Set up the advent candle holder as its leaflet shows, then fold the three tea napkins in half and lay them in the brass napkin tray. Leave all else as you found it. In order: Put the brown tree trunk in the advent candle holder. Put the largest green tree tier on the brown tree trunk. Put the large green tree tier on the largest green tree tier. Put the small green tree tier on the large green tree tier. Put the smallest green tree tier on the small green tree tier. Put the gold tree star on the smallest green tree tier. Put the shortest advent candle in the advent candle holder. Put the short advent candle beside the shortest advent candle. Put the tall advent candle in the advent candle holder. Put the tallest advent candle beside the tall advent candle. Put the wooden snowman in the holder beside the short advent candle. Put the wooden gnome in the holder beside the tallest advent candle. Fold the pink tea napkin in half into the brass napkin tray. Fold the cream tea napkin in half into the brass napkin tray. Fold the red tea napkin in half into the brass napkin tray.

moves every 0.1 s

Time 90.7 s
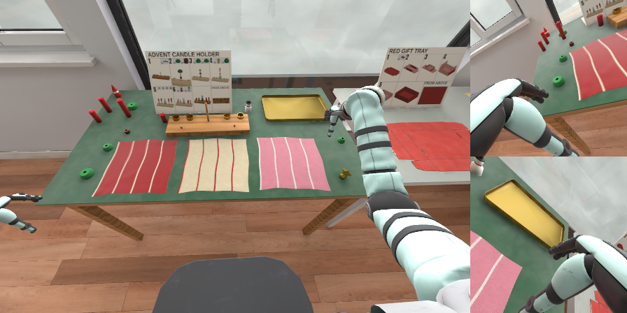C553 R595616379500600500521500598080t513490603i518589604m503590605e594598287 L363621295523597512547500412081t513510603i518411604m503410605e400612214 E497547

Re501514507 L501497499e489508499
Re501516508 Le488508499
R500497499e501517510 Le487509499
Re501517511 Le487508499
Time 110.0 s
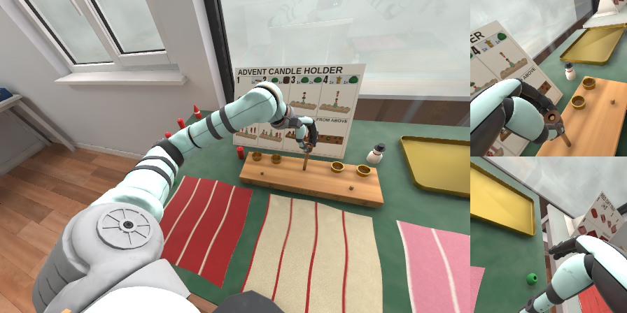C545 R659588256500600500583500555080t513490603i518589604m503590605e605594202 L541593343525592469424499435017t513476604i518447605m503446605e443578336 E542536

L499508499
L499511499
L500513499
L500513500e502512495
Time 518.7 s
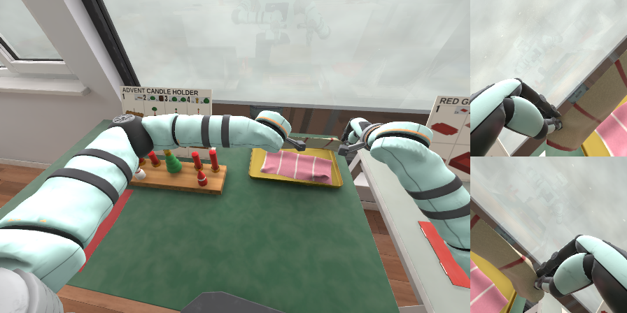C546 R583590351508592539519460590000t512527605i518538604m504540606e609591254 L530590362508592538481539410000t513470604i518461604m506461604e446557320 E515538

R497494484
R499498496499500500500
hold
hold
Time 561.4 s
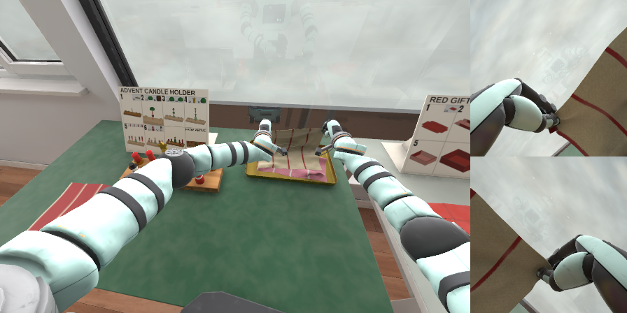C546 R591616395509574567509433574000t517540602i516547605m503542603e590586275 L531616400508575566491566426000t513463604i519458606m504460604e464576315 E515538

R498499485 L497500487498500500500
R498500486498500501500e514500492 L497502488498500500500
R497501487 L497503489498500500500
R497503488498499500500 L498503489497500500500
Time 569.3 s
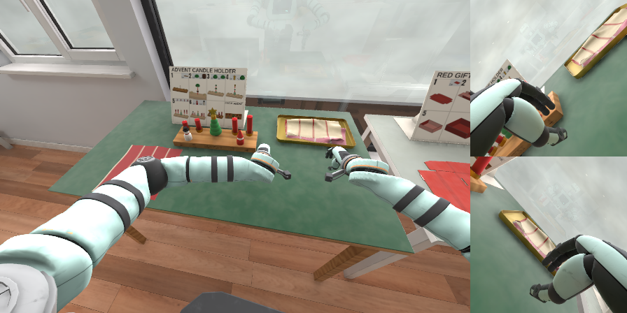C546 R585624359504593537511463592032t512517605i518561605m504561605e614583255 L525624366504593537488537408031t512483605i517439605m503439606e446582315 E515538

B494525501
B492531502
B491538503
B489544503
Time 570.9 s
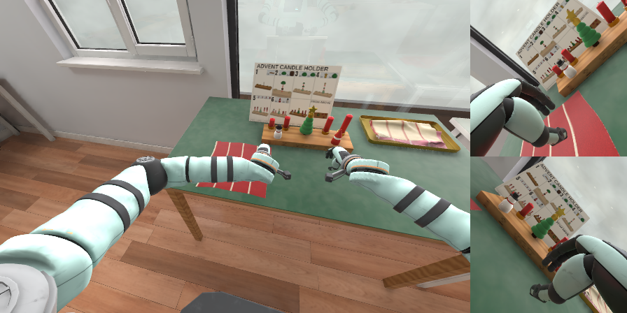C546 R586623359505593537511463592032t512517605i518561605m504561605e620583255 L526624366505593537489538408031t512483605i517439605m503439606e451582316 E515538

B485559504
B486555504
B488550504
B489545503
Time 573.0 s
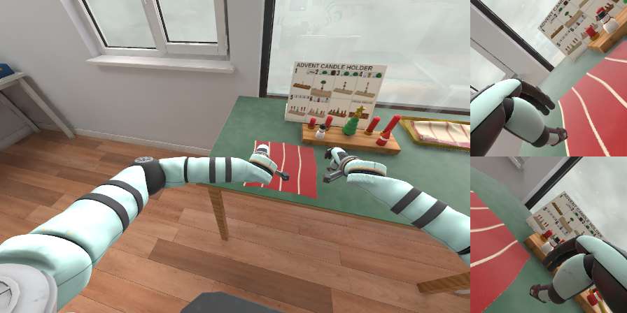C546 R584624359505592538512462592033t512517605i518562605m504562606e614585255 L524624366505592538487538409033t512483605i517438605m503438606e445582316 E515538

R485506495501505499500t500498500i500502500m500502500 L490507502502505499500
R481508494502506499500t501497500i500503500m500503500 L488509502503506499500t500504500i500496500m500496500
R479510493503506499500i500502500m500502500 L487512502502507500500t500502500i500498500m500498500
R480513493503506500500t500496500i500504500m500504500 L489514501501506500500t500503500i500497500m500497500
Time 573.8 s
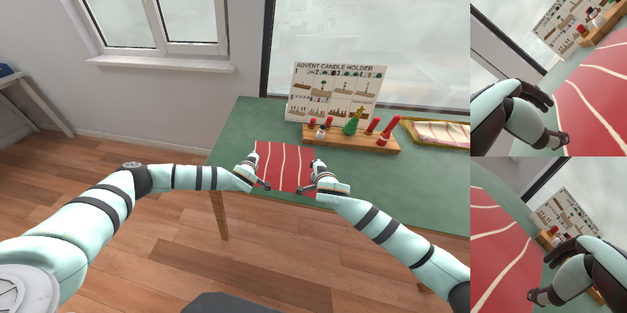C546 R572635355511591541523458588044t513511605i518568605m503568606e603600254 L518636368511591541477542412043t512488605i517433605m503433606e437584314 E515538

R498508498e498500502 L499506499
R499507498 L499506498
R500507499 L499507498
R499506499 L499506499
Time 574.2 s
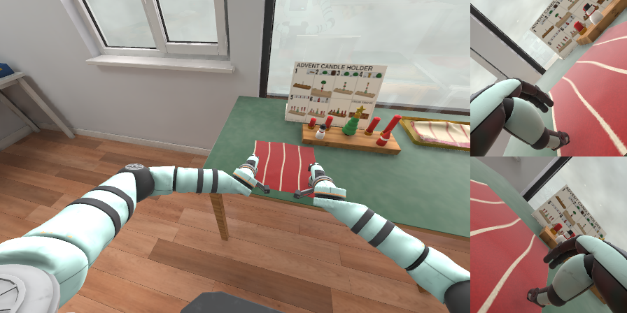C546 R571640355511591541523458588044t513511605i518568605m503568606e602600254 L518640368511591541477542412043t512488605i517433605m503432606e438586313 E515538

R499504498 L500504499
L500502498
R500500499 L499501498t501501500
R499500497 L499501497
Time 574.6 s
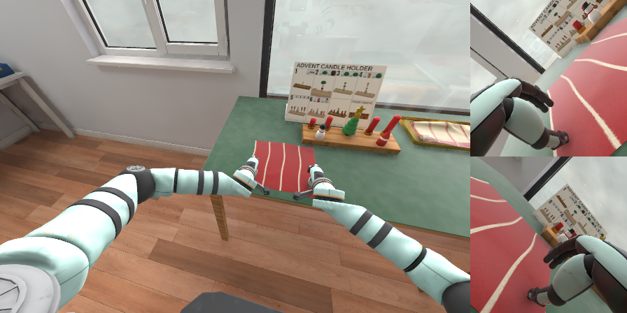C546 R571641355511591541523458588043t513512604i518568605m503568606e602601254 L518641368511591541477542412042t512487604i517433605m503432606e438587313 E515538

R499500495 L499500496t501503500
R498500492 L498500493
R497499489t500496500 L498499490t501506500
R497499488t500495500 L497499488
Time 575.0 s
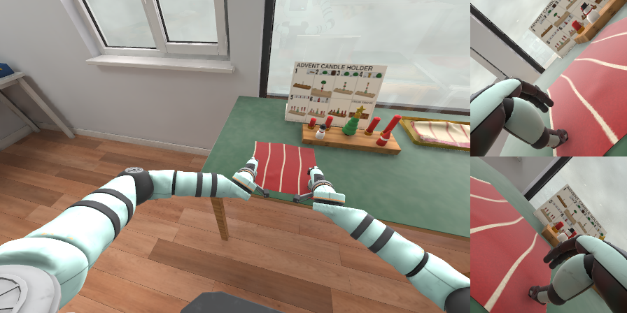C546 R570642352511591541523458588040t513515604i518568605m503568606e603602252 L517642366511591541477542412040t512485604i517433605m503432606e437588312 E515538

R497499487t500494500 L497499488t501507500
R497499487t500494500 L497499488t501507500e497501499
R498499488 L497499488t500508500
R498499488t499494501 L497500488
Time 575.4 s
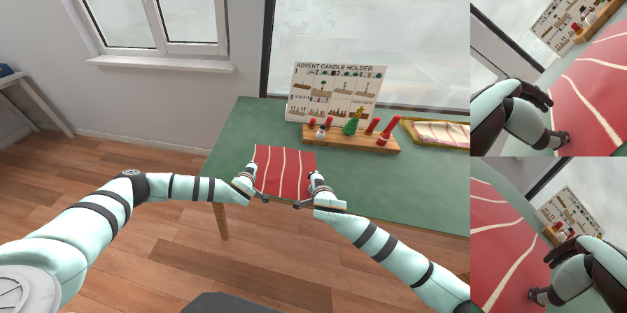C546 R569642346511591541523458588042t513513604i518568605m503568606e604604248 L516641360511591541477542412043t514488604i517433605m503432606e435589312 E515538

R497499487 L497500488t500507501
R497500488t499494501e502501495 L497500489
R497500490 L497500490t499507501
R498500492t500492500 L498500492t499508500
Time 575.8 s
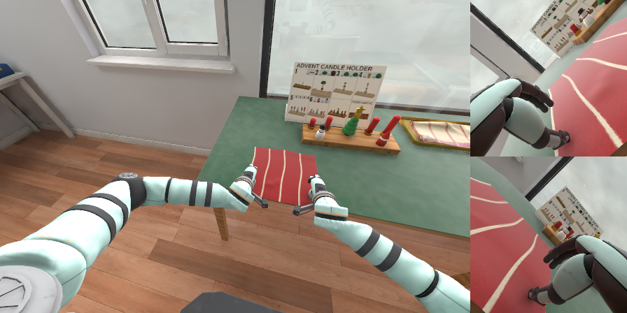C546 R568641342511591541523458588042t512513605i518568605m503568606e605605245 L515641357511591541477542412042t514488605i517433605m503432606e433590310 E515538

R499500493 L498501494
Lt499509500
Rt500492499 L499500498
Lt499510500
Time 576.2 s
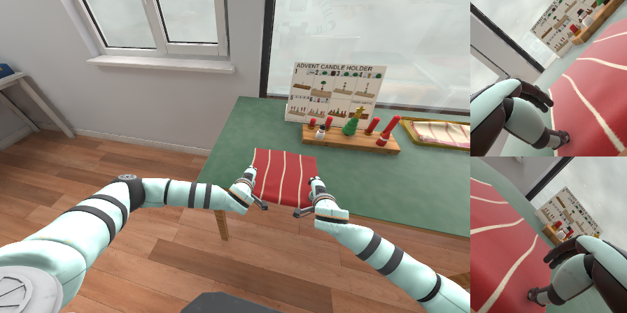C546 R568641340511591541523458588043t513512605i518568605m503568606e605605244 L514642355511591541477542412042t513487605i517433605m503432606e432591310 E515538

Lt499510500
Lt499510500
R499496498501500499500t500493500 L499497498502500500500t499510500
R499493497503500499500 L498493497503500500500
R499490495505500499500 L497490494505500499500
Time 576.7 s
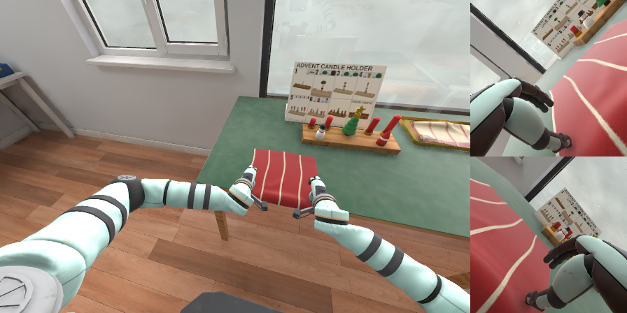C546 R568640340511590543523456587049t513506604i518568605m503568606e605606243 L514640354511590542477544413049t512494605i517433605m503432606e431591309 E515538

R498489490507501498500t500503501 L497489490508501498500t500501500e495502498
R497492484510501497500t500506501 L495493485510501497500t501494500e494507494
R496496479513500497500t500506500 L493496480512500497500t501493500e493513489
R496498477514500497500 L492497477513499497500e493516486
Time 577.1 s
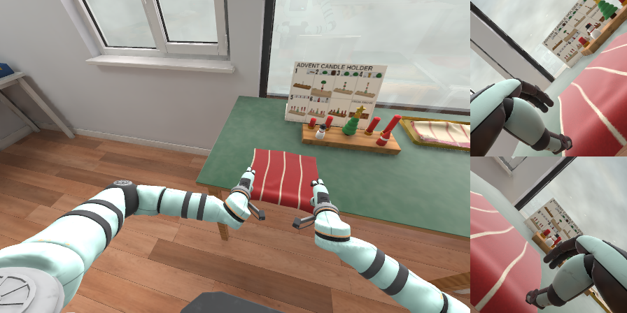C546 R567637334515582555521443579046t513509605i518568605m503568606e606609236 L512637348515582555478557421047t513492605i517433605m503432606e428594306 E515538

R496498476513500497500 L493499477513500496500t500497500e494516485
R496500476513500496500 L493500478514500496500t500498500e495516486
R496503478514500496500 L493502478514500497500e497516486
R497507480513500496500 L494506481513500497500e499516485
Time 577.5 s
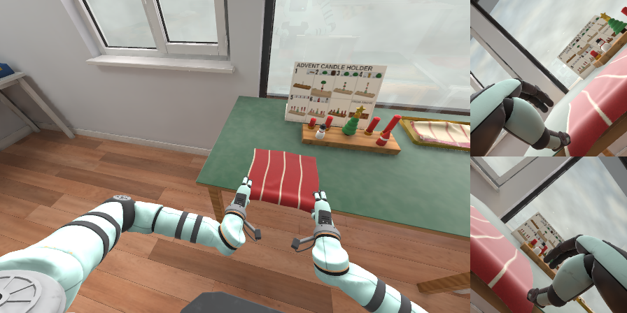C546 R565637324519568570518427566044t513511604i518568605m503568606e605613225 L509637339519569570482573434044t513489605i517433605m503432606e425601300 E515538

R497509483513500496500 L494509484513500496500e502515485
R497511485514500497500 L495512485513500496500
R497512487513500497500 L496513487513500497500
R498514490511500497500 L497514490511500497500
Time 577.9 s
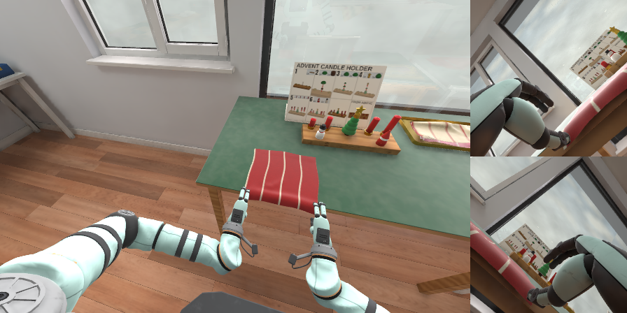C546 R564641318522552583514415550044t513511604i518568605m503568606e601616220 L507642334522552582486585450044t513489605i517433605m503432606e426608293 E515538

R499516493508500498500 L498515493509500498500
R499513496506500498500 L499512496506500499500
R499509499504500499500 L499508499504500499500
R500504499502500499500 L499504499
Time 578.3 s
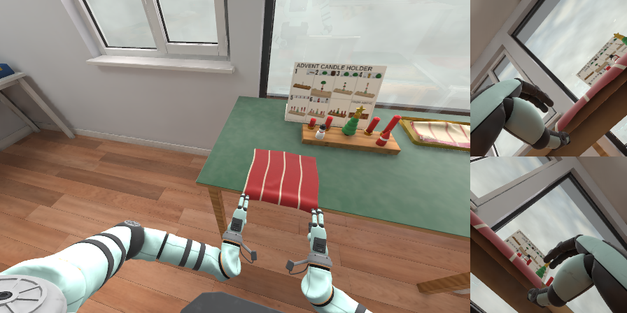C546 R564647317523543587511410541044t513511604i518568605m503568606e597619219 L507647332524542587489591459044t513489605i517433605m503432606e429613289 E515538

R500500499
L500499499
hold
R500498501 L500499501
R501499507e501498509 L502499507
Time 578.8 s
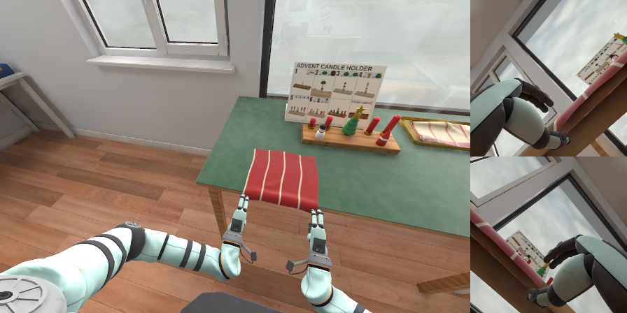C546 R564648317524542588511409541044t513511604i518568605m503568606e597619220 L507648332523542587489591459044t513489605i517433605m503432606e430613289 E515538

R503499513 L503499514
R504499517 L504499517e508495509
R504499518 L505498517e509495510
R503499515 L504498515e508496508
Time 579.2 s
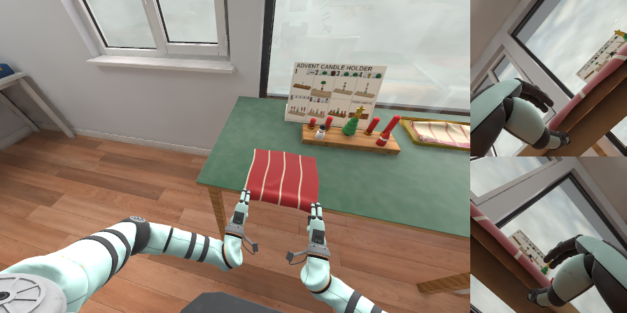C546 R565648323524542588511409541044t513511604i518568605m503568606e596618226 L508648338524542588489591459044t513489605i517433605m503432606e433611292 E515538

R502498511 L502498512
R501497506 L500498506
hold
hold
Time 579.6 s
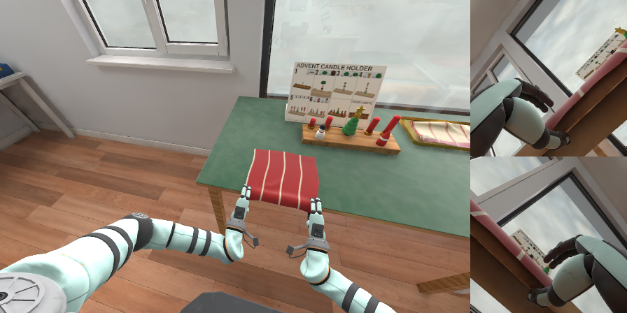C546 R566648328524542588511409541044t513511604i518568605m503568606e596618228 L509648343524542587489591459044t513489605i517433605m503432606e434610294 E515538

Rt500503500i500497500m500497500 Lt500498500i500503500m500503500
Rt500504500i500498500m500498499 L500499500t500497499i500502500m500502499
R500499500t501512499i500492499m500495499 Lt500488499i500508500m500505499
Rt500501500i500499500m500499500 Lt500498500i500501500m500501500
Rt500508499i500494499m500496500 Lt500492499i500506499m500504499
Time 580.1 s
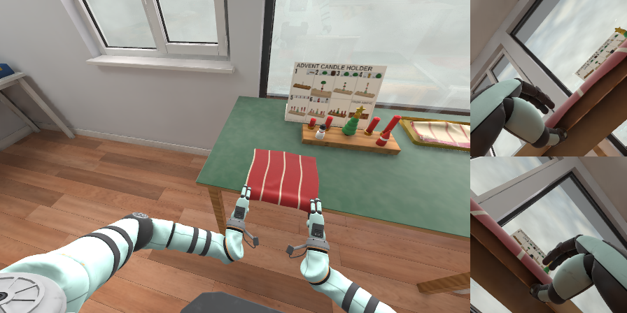C546 R566648328524542588511409541033t513518604i518563605m504564605e596618228 L509648343524542587489591459034t513483604i517437605m503436605e434610294 E515538

R499498498t499499501i500499501m500499501 L500498498t500501500i500501500m500501500
R499498497t500501500i500499500m500499500 L499497497t500498500i500502500
R500498496t501509498i500494499m500496499 L499498497t501490498i500506499m500503499
R499498496t500503500i500496500m500495500 L499499497t500497500i500504500m500504500
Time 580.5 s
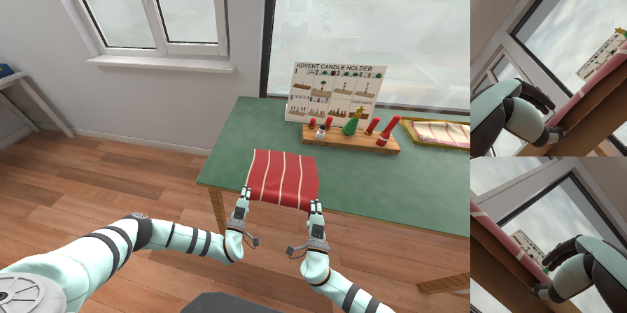C546 R566648327524542588511409541030t513519604i518561605m504563605e596618227 L509648342523542587489591459030t513481604i517440605m503437605e434610293 E515538

R499498497t500503500i500496500 L499499496t500498501
R499498497t499500502i500497501m500494501 L499498496t499500501i500502501m500505501
R499498497t500502501i500496500m500495500 L499498497i500503501m500509501
Rt500503500i500496500m500494500 L499499498t500497500i500504500m500504500
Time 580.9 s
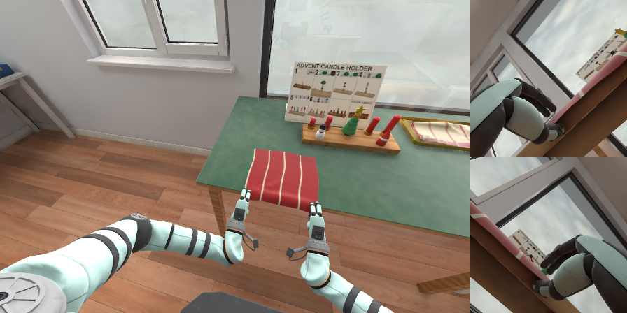C546 R566648326524542588511409541020t513523605i518556605m504556606e596618226 L509648341524542587489591459021t513477604i517444605m503443605e433610293 E515538

R500499498t500504500i500496500 L499499498t500496500i500505500m500505500
Rt500509498i500495499m500497499 Lm500503500
Rt500501500i500499500m500498500 Lt500499500i500501500m500501500
Rt500503499i500498499m500498499 Lt500493498i500505498m500503499
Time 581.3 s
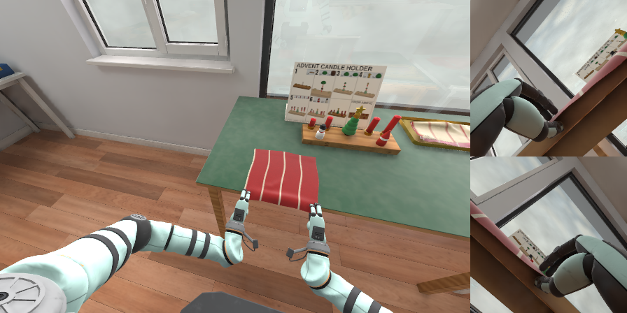C546 R566648325524542588511409541008t513530604i518550605m504551605e596618226 L509648341524542587489591459012t513473604i517449605m504449605e433610293 E515538

Rt501509497i499494498m500496499 Lt501483494i500512496m500506497
R499498499t500503500i500497500m500496500 Lt503475489i499517493m500509496
Rm500496501
Ri500499501m500496500
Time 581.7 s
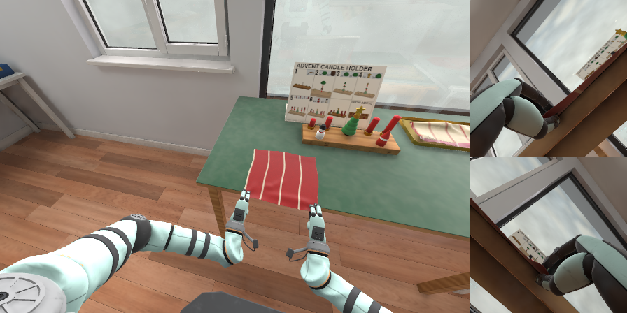C546 R566648326524542588511409541003t513532604i518548605m504548606e596618226 L509647341524542588489591459000t513464601i516451605m503455602e433611293 E515538

Rt500502501i500497501m500494500 Lt502484492i501516493m500503499
Ri500496500m500494499 Lt502484492i501517493m501504499
Rt500504500i500495500m500498499
Rt500506500i500494499 Li500518493
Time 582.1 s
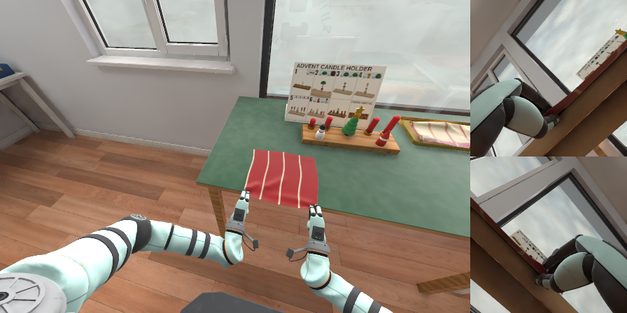C546 R566647326524542588511409541002t513532605i518546606m503547607e596618227 L509648341524542588489591459000t514463601i514452604m504456603e433611293 E515538

Rt500507500i500494499 Lt502483492m500504498
Ri500493498
Rt501514494i499491496m500493497 Li501518492m500505498
Rt502526489i498483492m501488495 Lt500483491
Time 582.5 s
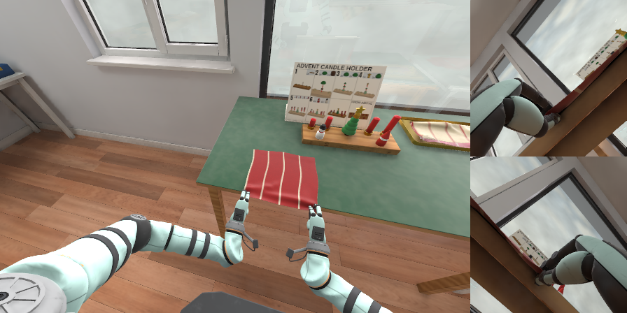C546 R566648326524542588511409541000t513533606i518542606m503547606e596618227 L509647341524542588489591459000t516462602i517452605m504457602e433611293 E515538

Rt503534484i497480490m501485494 Lt500482491
hold
hold
Li495519492m500502500
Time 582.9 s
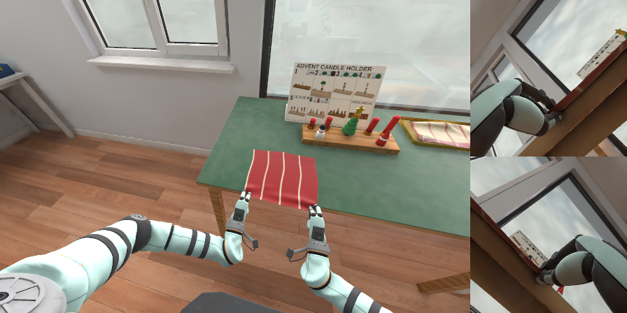C546 R566647326524542588511409540000t513533606i518541605m504546607e596618227 L509648341523542588489591459000t519462602i521452605m504460601e433611293 E515538

R500498501i497481490 L500497500
R500495501 L500494499
R500492501 L500491500t498481490i496519491m500502499
R500488500 L500488500
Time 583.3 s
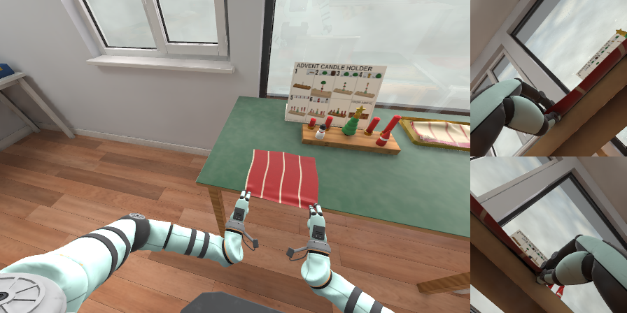C546 R566645325524542588511409541000t513535606i518541605m504545607e597618226 L509646341523543587489590459000t518461602i520453606m504461602e432610293 E515538

R500487499 L500487499i497519491
R500488499 L500487499t499482491
R500492500 L500492500
Li499520491
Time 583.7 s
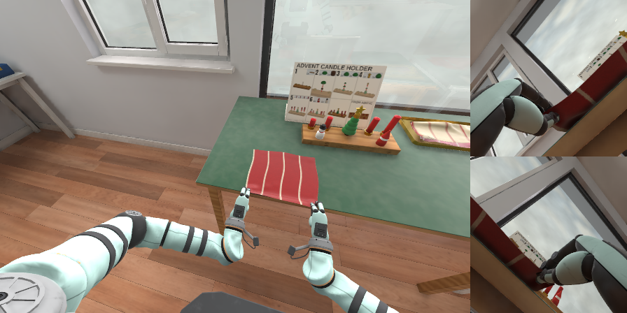C546 R566641326524542587511409541000t513535606i518541605m504543606e599617225 L509641341523543587489590459000t515461602i516452606m504462601e430608295 E515538

hold
Li499521490m500502499
Lt499482490
hold
R500497499 L500496500
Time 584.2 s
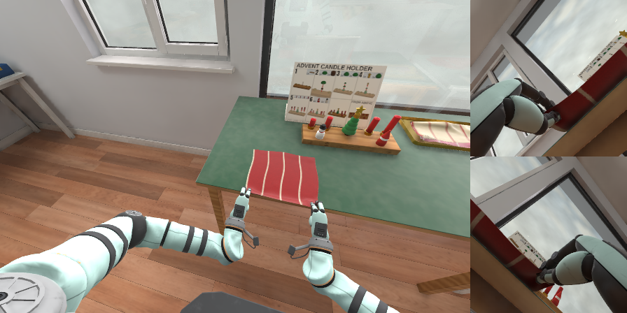C546 R566641326524542588511409541000t513535606i518541605m504543606e599617225 L509641341523543587489591459000t517461602i519452606m504462601e430608294 E515538

R500493501499499501500 L500493501499500500500e500496505
R500488503498499501500 L500489503498500500500e499493508
R501483505497500501500 L501484505497500501500e497491509
R502478507496501501500 L502479506496500501500e496489510
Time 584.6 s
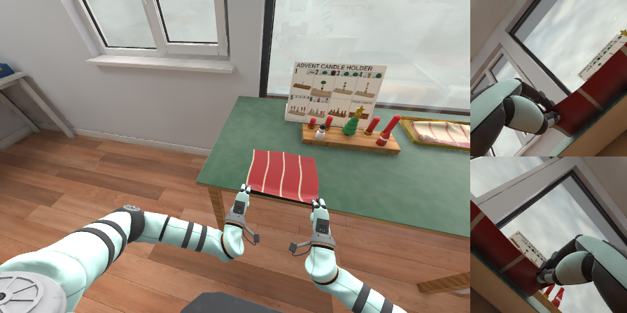C546 R566637327523545586512411544000t513535606i518541605m504543606e601615226 L509637342523545586488589456000t517461602i519452606m503462601e429606297 E515538

R503474508495500501500 L502474508496500501500e495486512
R503471509495500501500e512489509 L502471509495500501500e495484513
R503470510495500501500e511489511 L503469510495500501500e496483513
R504470510495500501500e509490511 L504470510495500502500e498484512
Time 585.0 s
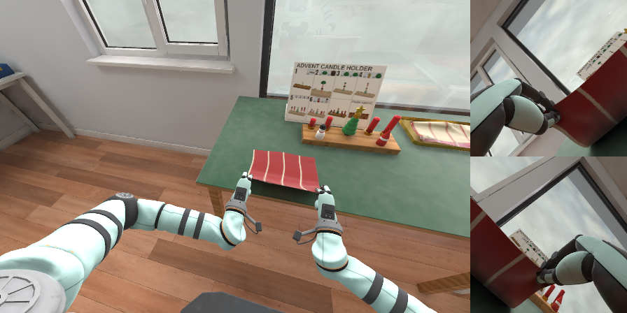C546 R567627331522552583513414550000t513535606i518541605m504543606e606611229 L511627346522551583487586450000t517461602i519452606m503462601e427599303 E515538

R504470510495500501500e508490512 L504471510495499502500e499485512
R504470511496500502500e508489513 L504470510496499501500e500485511
R504470512496499502500 L504470510496500501500e500485511
R504470511495499501500 L504470510495500501500e501485511
